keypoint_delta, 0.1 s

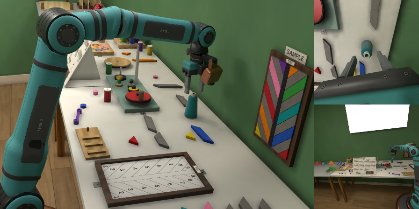R 196 569 1442, 0 100 0, 84 0 55, 60. Base. Camera 690, 3 41 91, 100 -8 0

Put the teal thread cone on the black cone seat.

R501525500 B500500500
